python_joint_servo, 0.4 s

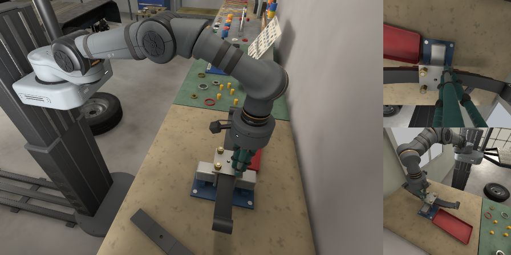R joints 19 -8 66 46 -24 82 -83, 702 -145 162, -1 0 -100, 76 -65 -1, 18. Torso joints 887. Base. Camera 633 -539 669, -14 72 -68, 98 21 2
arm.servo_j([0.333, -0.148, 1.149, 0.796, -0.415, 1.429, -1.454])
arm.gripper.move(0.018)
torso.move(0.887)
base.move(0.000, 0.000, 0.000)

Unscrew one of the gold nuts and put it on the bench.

arm.servo_j([0.380, -0.209, 1.162, 0.766, -0.420, 1.448, -2.323])
arm.gripper.move(0.014)
